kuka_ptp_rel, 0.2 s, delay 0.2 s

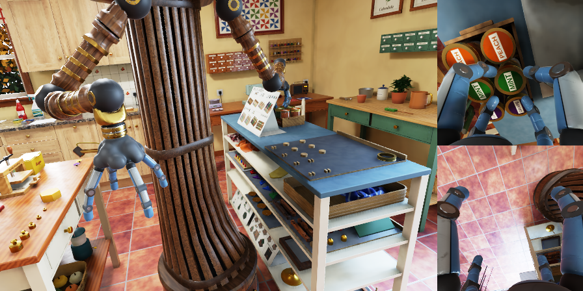R joints -62 -48 69 123 45 -98 -81, 376 -506 156, 0 0 -100, 0 100 0, 195, tips 0 -110 179, 109 0 179, 0 109 179, -109 0 179. L joints 67 30 52 88 -24 -106 -32, -48 836 136, 0 0 -100, -2 -100 0, 77, tips 0 48 179, 48 0 179, 0 -49 179, -48 0 179. Torso joints 642. Base. Camera 1030 -733 505, -71 62 -33, 68 73 -9

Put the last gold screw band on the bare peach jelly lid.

L: GRIP(73.8)
